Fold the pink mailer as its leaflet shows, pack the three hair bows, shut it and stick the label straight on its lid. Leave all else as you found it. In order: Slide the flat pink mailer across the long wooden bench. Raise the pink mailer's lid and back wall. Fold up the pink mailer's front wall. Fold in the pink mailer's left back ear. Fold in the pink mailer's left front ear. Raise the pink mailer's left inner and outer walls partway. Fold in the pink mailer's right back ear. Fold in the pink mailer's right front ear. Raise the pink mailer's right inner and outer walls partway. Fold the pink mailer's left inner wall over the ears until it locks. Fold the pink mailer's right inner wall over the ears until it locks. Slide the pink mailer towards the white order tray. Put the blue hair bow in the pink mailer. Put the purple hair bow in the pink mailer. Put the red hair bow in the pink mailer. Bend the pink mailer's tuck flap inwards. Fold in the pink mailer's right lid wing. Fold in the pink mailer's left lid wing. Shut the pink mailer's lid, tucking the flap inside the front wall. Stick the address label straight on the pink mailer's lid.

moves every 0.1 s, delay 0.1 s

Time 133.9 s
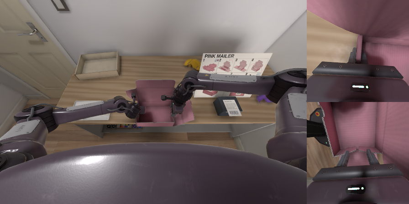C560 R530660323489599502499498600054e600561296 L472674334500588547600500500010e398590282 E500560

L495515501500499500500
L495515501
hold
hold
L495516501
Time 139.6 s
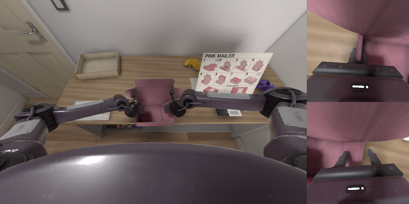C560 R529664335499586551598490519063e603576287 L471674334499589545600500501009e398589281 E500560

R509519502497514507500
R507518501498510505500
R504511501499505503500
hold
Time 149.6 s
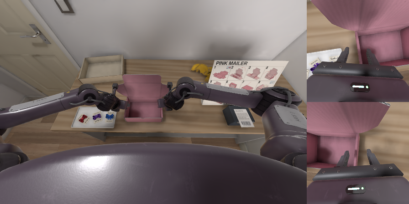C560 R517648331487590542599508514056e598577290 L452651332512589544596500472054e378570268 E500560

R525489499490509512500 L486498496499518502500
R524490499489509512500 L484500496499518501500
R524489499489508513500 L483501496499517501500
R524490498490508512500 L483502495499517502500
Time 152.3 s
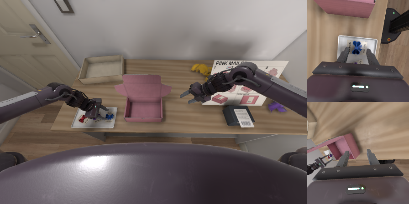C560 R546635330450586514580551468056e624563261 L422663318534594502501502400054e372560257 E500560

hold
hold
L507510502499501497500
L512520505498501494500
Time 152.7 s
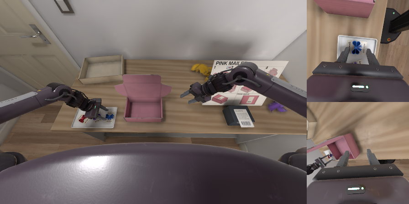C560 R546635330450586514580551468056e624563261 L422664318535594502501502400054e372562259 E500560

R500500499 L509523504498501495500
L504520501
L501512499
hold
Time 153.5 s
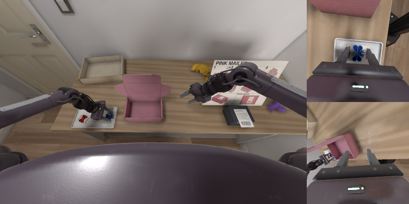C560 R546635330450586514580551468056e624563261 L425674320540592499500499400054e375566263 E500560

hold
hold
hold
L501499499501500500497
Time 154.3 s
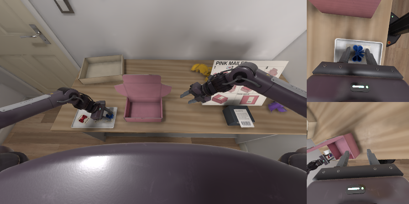C560 R546635330450586514580551468056e624563261 L425674320540592500500500400045e375566263 E500560

hold
L500499499500500500497
hold
L501499499500500500497
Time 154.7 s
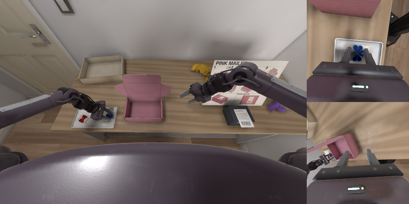C560 R546635330450586514580551468056e624563261 L425674320540592500500500400039e375566262 E500560

hold
L500500499500500500497
L500500499
L500499499500500500497
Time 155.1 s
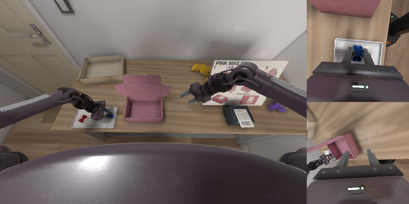C560 R546635330450586514580551468056e624563261 L425674320540592499500500400033e375566263 E500560

hold
L500499499500500500497
hold
hold
hold
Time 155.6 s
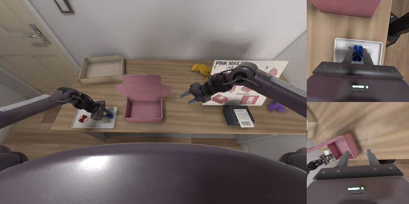C560 R546635330450586514580551468056e624563261 L425674319540592499500499400030e375566263 E500560

hold
L501485500
L502470501
L507462507
L516460514
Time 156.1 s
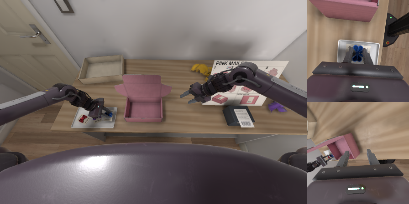C560 R546635330450586514580551468056e624563261 L427663321540592500500500400030e373563261 E500560

L528465519
L539474519
L547485513500501500500
L552494505e516507528
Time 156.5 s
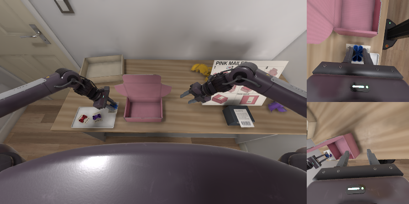C560 R546635330450586514580551468056e624563261 L442651329540592499499500400030e377564269 E500560

L554498500
L554499498
L554500498
L553500498
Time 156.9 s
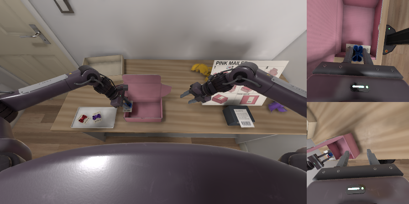C560 R546635330450586514580551468056e624563261 L463651329540592499499500400030e383567278 E500560

L553500498
L554500498
L553500498500501499500e536510526
L550503498e537508524
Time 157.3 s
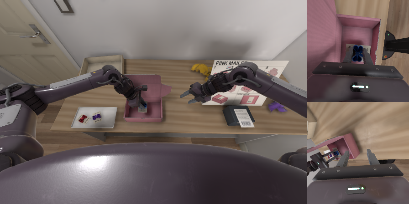C560 R546635330450586514580551468056e624563261 L490651328540591498498499400030e400574292 E500560

L535519499501500500500e530512515
L518536498e522517505
L505542498
L499538499
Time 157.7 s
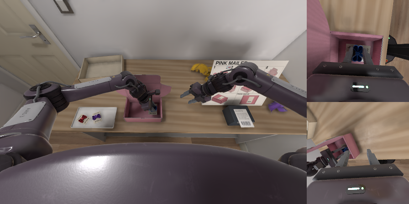C560 R545635330450586514580552468056e623563261 L501663328540592499498499400030e408578296 E500560

L498529499
L499518499
L499508499
hold
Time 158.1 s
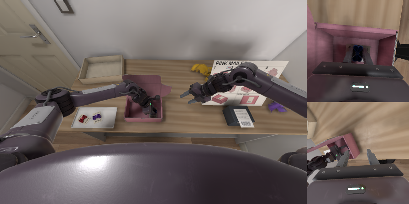C560 R546635330450586514580551468056e624563261 L501674328540591499498500400030e412584294 E500560

hold
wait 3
L498500499
hold
hold
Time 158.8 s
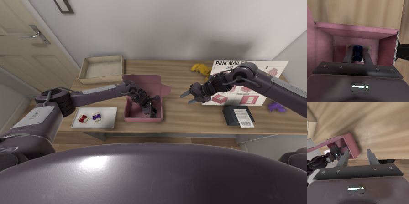C560 R546635330450586514580551468056e624563261 L501674328540591499498500400030e411584294 E500560

hold
L498499499500500500525
hold
hold
hold
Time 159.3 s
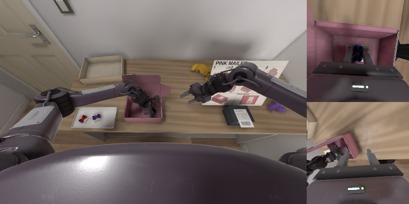C560 R546635330450586514580551468056e624563261 L500674328540591499498500400030e411584294 E500560

hold
hold
hold
hold
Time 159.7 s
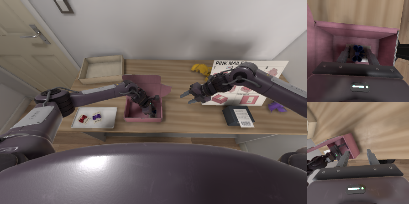C560 R546635330450586514580551468056e624563261 L500674328540591499498500400055e411584294 E500560

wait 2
L500495499
L500488499
L499476499
L498464499
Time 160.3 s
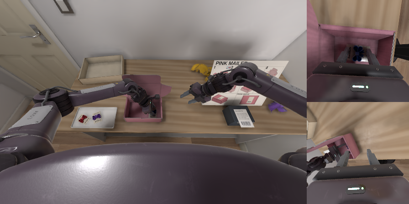C560 R546635330450586514580551468056e624563261 L501670328540592499498500400055e411583294 E500560

L496456499
L490454499500499500500e488479504
L477464499499497501500
L461483499499496502500
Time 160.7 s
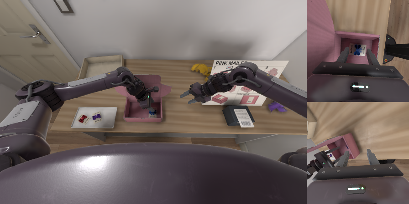C560 R545635330450586514580552468056e624563261 L498651328540592500500500400055e405576295 E500560

L450496500499494502500
L447501499499494502500
L448501499500494502500
L448501499500494502500
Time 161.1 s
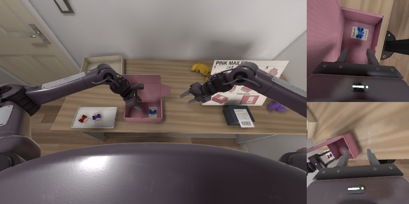C560 R546635330450586514580551468056e624563261 L474649329537593503510499400055e389570284 E500560

L448502499499494503500
L448502500499494503500e480486478
L448501500500493502500
L448502499500493502500
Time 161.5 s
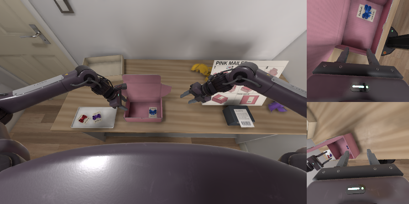C560 R546635330450586514580551468056e624563261 L450650329533594506520499402055e379564272 E500560

L449505496499494502500
L450507494499494503500
L451511491500494503500
L453516488500494502500
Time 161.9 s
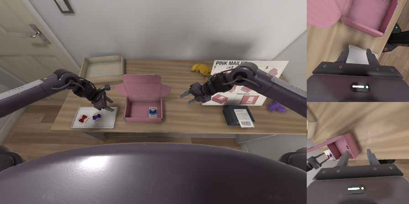C560 R546635330450586514580551468056e624563261 L428654327529595508529499404055e373561261 E500560

L454518485500493502500
L456519484500493503500
L461517486500494503500
L470513489500496502500
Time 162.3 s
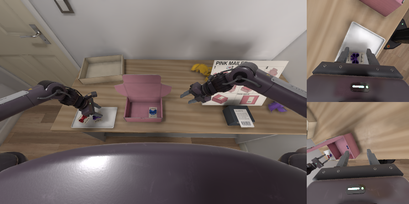C560 R546635330450586514580551468056e624563261 L410661322525596510537500407055e371559254 E500560

L481508493500498501500
L493503496
hold
hold
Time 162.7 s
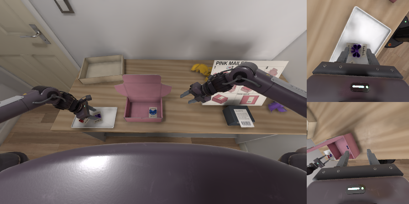C560 R546635330450586514580551468056e624563261 L403664319524597510540500408055e370558251 E500560

hold
hold
L502499499
hold
hold
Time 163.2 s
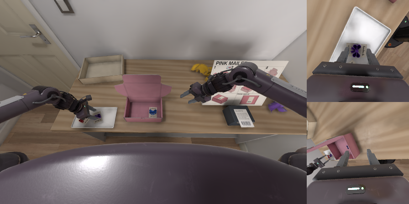C560 R546635330450586514580551468056e624563261 L404664319524597510540500408055e370558251 E500560

L501499500
hold
L501500499
L500508498
